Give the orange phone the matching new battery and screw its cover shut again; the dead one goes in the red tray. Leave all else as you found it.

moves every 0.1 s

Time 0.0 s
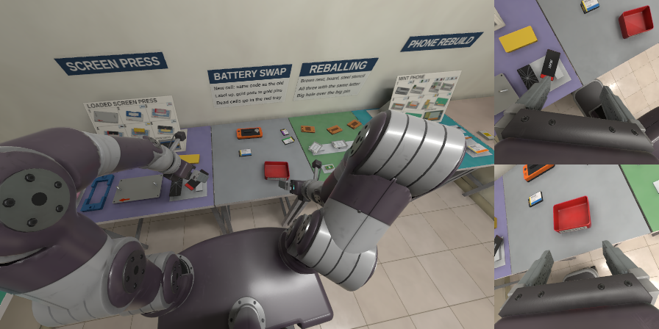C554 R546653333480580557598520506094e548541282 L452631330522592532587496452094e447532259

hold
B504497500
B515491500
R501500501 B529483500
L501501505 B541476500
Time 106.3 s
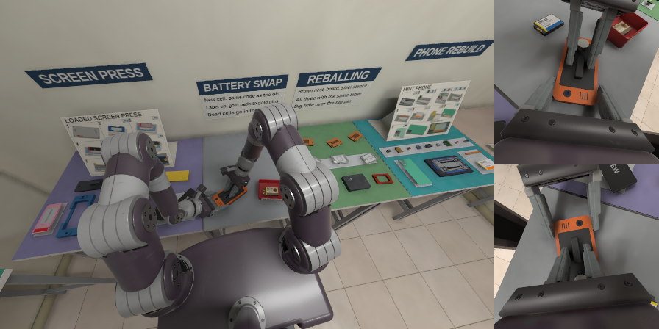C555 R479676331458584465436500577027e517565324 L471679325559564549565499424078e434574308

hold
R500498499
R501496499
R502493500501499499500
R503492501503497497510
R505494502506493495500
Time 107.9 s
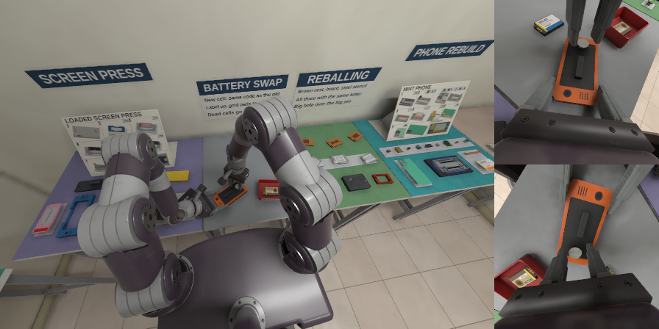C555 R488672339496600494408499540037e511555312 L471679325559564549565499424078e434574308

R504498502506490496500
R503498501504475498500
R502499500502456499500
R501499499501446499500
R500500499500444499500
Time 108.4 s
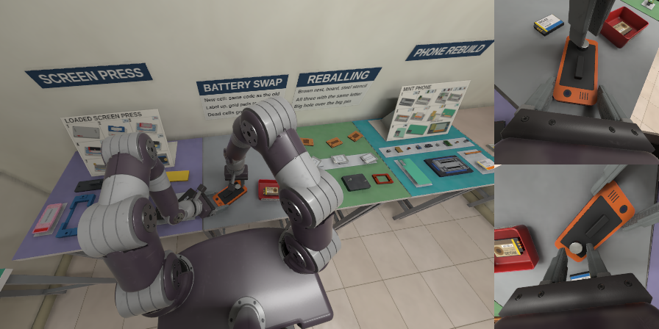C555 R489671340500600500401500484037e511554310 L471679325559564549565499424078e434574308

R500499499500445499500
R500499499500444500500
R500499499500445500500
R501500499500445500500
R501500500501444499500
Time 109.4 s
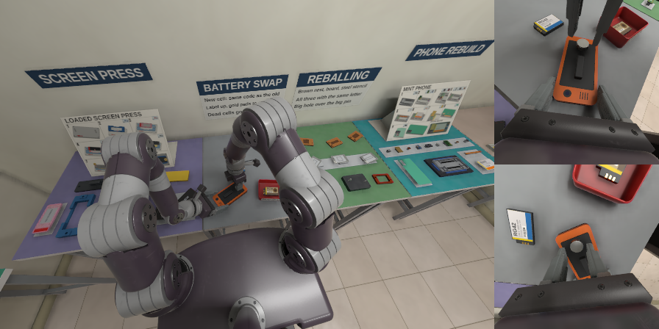C555 R489671340500600500556500417037e511554310 L471679325559565549565499424078e434574308

R501499499500444499500
R501499500500448499500
R501499499501467500500
hold
R500500499500498500500
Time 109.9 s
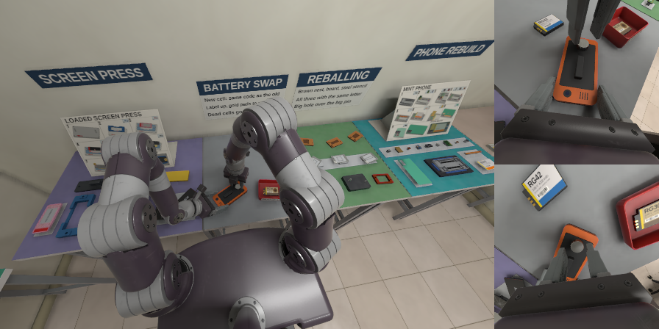C555 R489671340500600500596500473037e511554310 L471679325559565549565499424078e434574308

hold
hold
R501499499
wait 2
R502505499
R504511498500500500497
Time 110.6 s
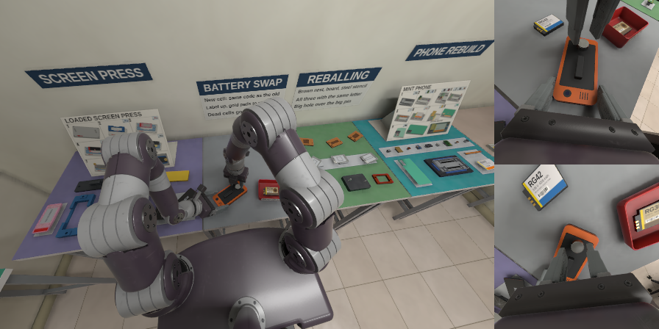C555 R489672340500600500596500473037e511555311 L471679325559564549565499424078e434574308

R503513499
R501512499501500501500
R500507499
R501502499500504500482
R501499499500522500500
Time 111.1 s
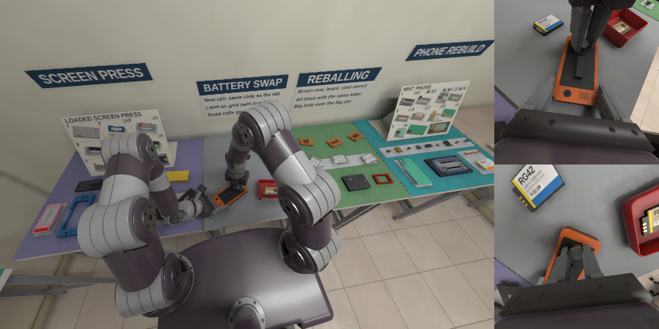C555 R490677340500600500596500471025e509558313 L471679325559564549564499423078e434574308

R501499499500542500500
R501499499500552500500
R501500499499554501500
R501500499499555501500
R501500499499555501500
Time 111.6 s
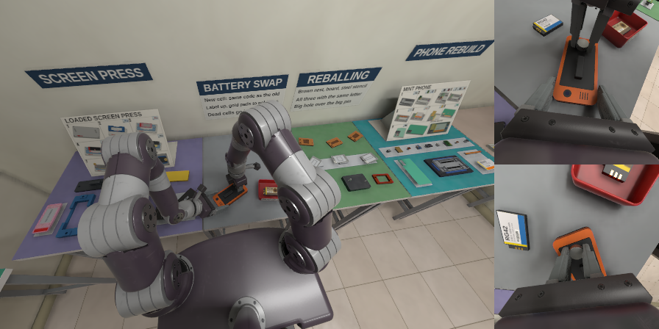C555 R490677340500600500539500408025e509558313 L471679325559564549564499423078e434574308

R501500499500555500500e498499503 Le500501499
R501500499500555500500
R501500499499555501500
R501500499499554501500
R501500498499555501500
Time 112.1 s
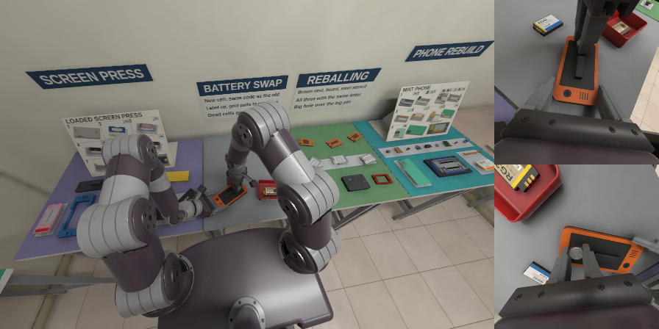C554 R490678340500600501446500416025e509559314 L471680325559564549564499423078e434575308

R501501498499555501500
R501501498499555501500
R501501498499555501500
R501501498499555501500
R501501498499554502500
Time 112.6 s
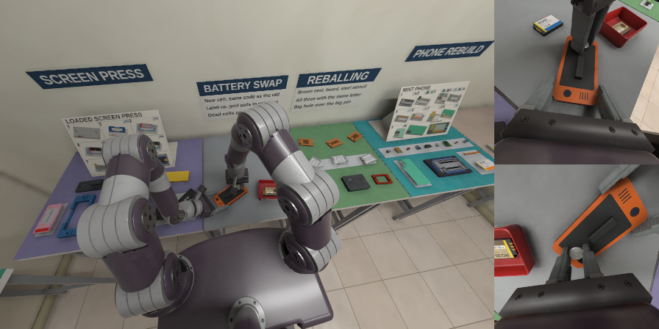C555 R490678340501600501400501500025e509559314 L471680325559564549564499423078e434575308

R501501498499555502500
R500501498499555502500
R500501498500555501500
R500501498500556501500
R500502498500555501500
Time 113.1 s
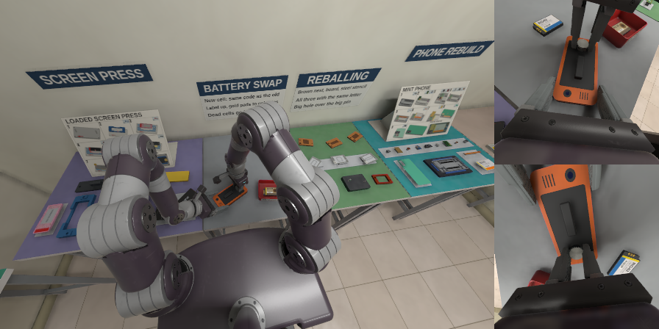C555 R490678340501600500437500578025e509559314 L471680325559564549564499423078e433575308

R500502499500550502500
R500502499500532501500
R500502499500513501500
hold
hold
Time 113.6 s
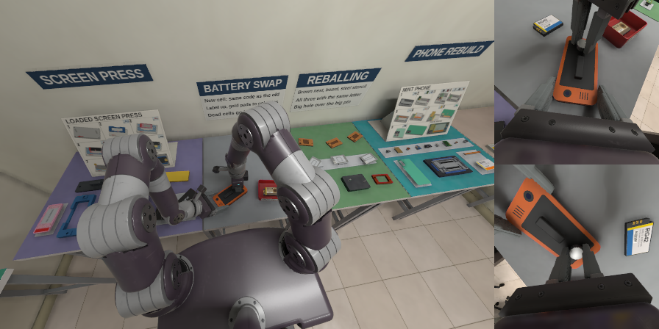C554 R490678340500600500491500600025e509559314 L471680325559564549564499423078e433575308

R500500499500492500510
R500499499500483500500
R500495499500479500500
R500490499501476500500
R500492499501464500500
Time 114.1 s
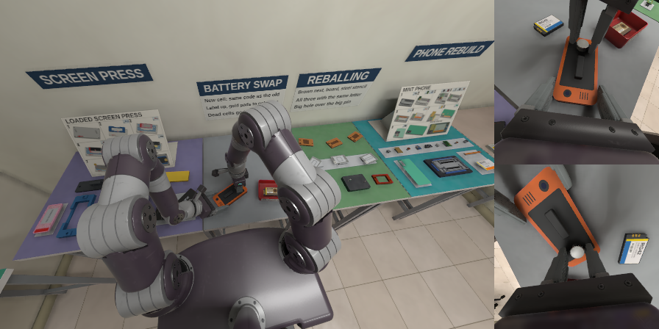C555 R490676340500600500464500593035e510557313 L471680325559564549564499424078e434575307

R501497499500451500500
R501499500500445499500
R501499500500443499500
R500499499501442499500
R500499499501442500500
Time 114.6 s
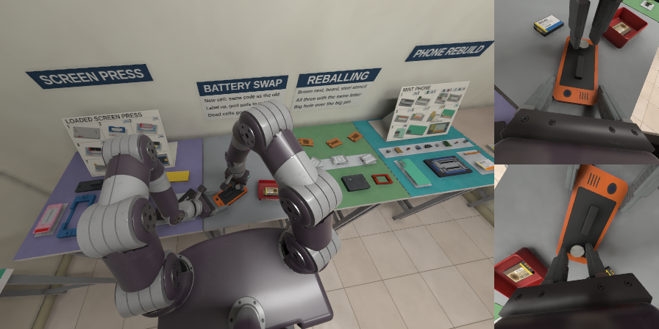C555 R490676340500600500403500524035e510557312 L471680325559564549564499424078e434575307

R501499499500442500500
R501500499500442499500
R501500499501442499500
R500499499501443499500
R500499499500443499500
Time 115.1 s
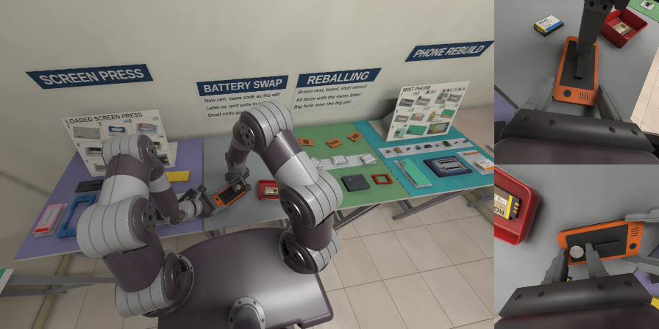C555 R490676340500600500430500428035e510557312 L471680325559564549565499424078e434575308

R500499500500442499500
R501499500500442500500
R501499499501442500500
R501499499501442500500
R500499499501442499500
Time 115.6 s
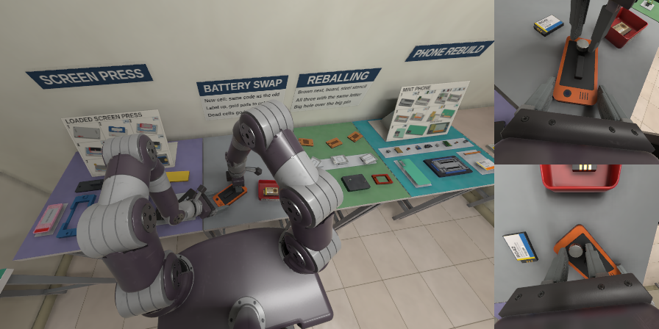C555 R490676340500600500527500404035e510557312 L471680325559564549565499424078e433575308

R501500499501442499500
R501501499501444499500
R501504499500457500500
R500507499500471500500
R500505500500478500500
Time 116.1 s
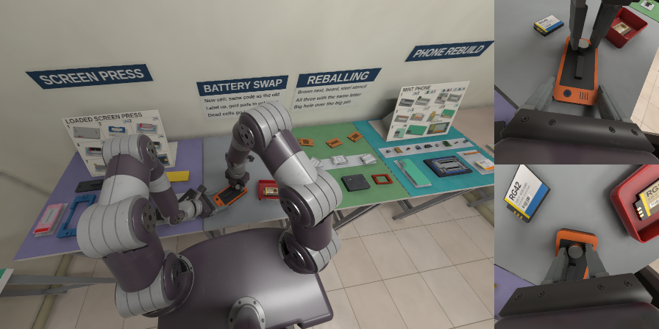C555 R490677340500600500588500453035e509558313 L471680325559564549565499424078e433575308

R501502500500485500482
R501500499500510500500
R501500498500538500500
R501500498500553500500
R501500498500555501492
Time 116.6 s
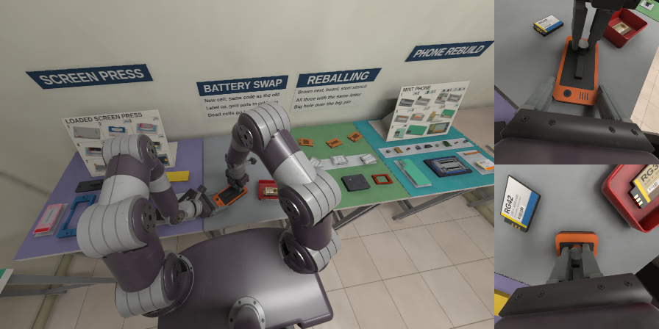C555 R490678340500600500572500430024e509559313 L471680325559564549564499423078e434575307

R501500498499554501500
R501500498499555501500
R501501499499555500500
R501501499499555500500
R501501498499555501500
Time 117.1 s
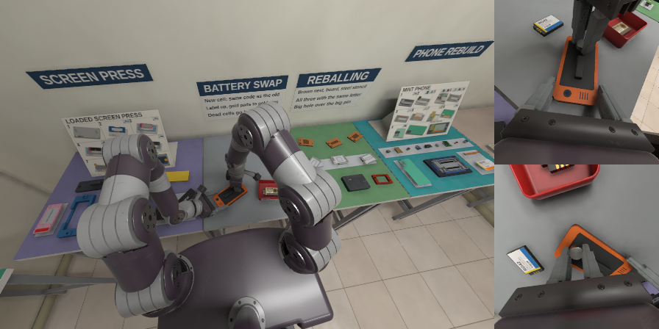C554 R490678340500600500482501402024e509559313 L471680325559564549564499423078e434575308

R501501498499555501500
R501501498499555501500
R501501498499555501500
R501501498499554501500
R501501498499554501500
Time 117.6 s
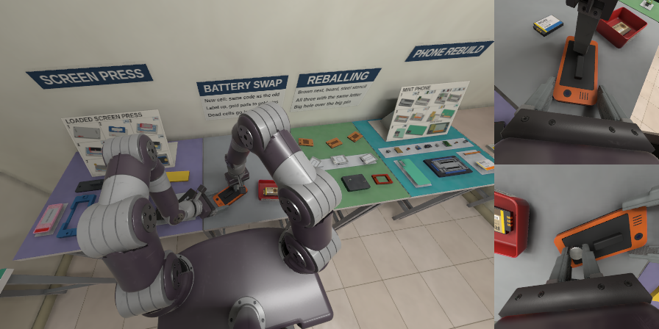C554 R490678340500600501412501452024e509559313 L471680325559564549564499423078e434575308

R501501498499555502500
R501502498499555502500
R501502498499555502500
R501502498499555501500
R501502498499556501500
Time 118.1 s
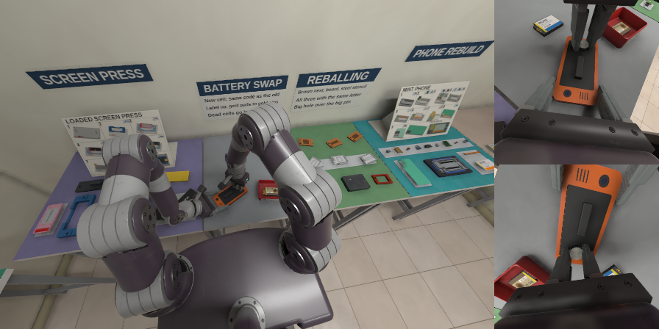C554 R490678340500600500417500555024e509559313 L471680325559564549564499423078e433575308

R501502498500556501500
R501502498500555501500
R501502498500551501500
R501502498500533501500
hold
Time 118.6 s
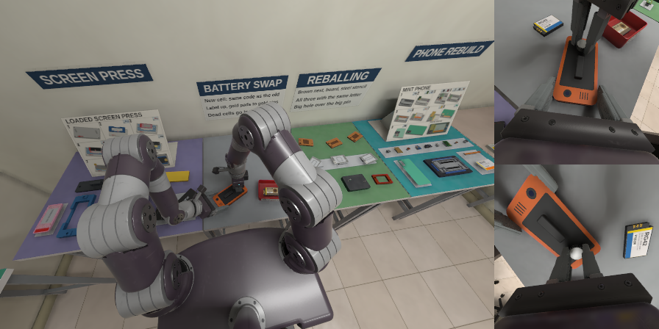C554 R490678340500600500488500599024e509559313 L471680325559564549564499423078e433575308

R501502499500503500500
hold
hold
R501501499500491500511
R501499499500483500500
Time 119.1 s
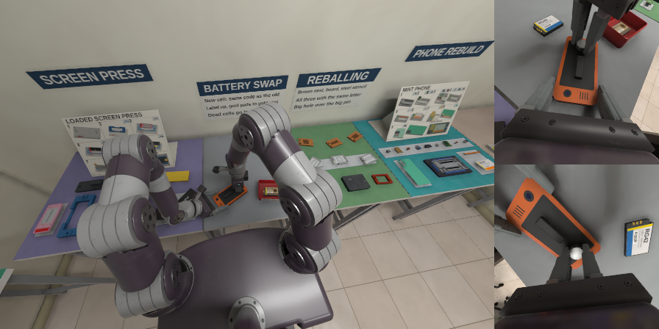C554 R490678340500600500487500599033e509559313 L471680325559564549564499423078e433575308

R500494499500479500500
R500490499501477500500
R500492499501465499500
R501497499500451499500
R501499499500443499500
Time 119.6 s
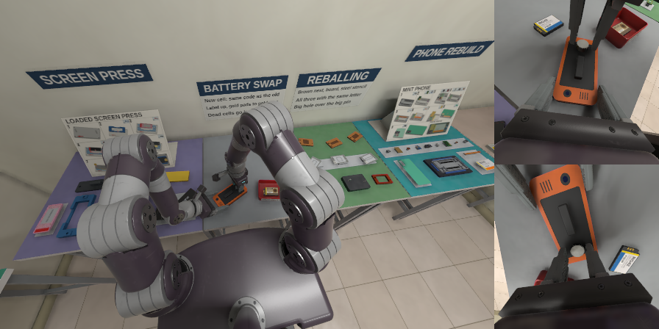C554 R490676340500600500435500576035e510557312 L471680325559564549565499424078e433575308

R501499500500442500500
R500499499500442500500
R500499499501442499500
R500500499501442499500
R501500499501442499500
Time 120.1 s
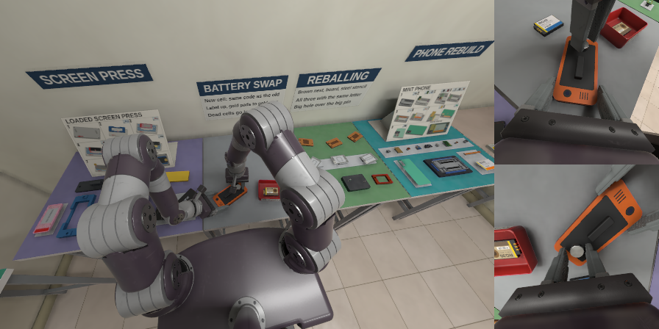C555 R490676340500600500400500492035e510557312 L471680325559564549564499424078e433575308

R501499500500442500500
R501499500500442500500
R500499499500442499500
R500500499501443499500
R500499499501442499500
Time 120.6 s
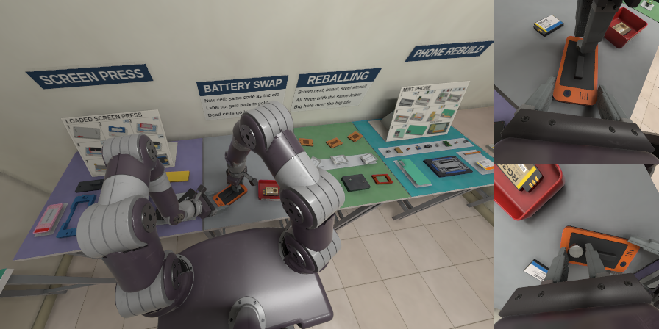C555 R490676340500600500465500406035e510558312 L471680325559564549564499424078e433575308

R501499499501442500500
R501499499501442500500
R501500500501442499500
R501499500501442499500
R500500499500445499500
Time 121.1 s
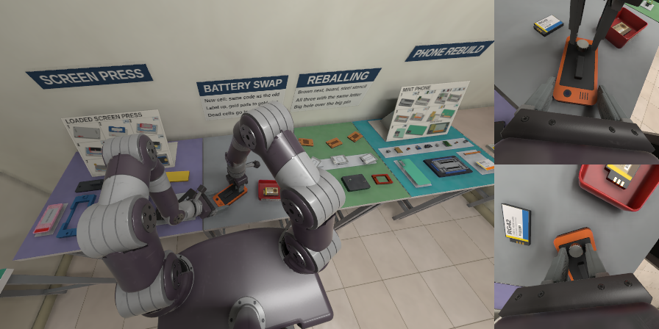C555 R490676340500600500564500423035e510558312 L471680325559564549564499424078e433575308

R500504499500457500500
R500508499500470500500
R501506499501478500500
R501502499501485500482
R501499499500510500500
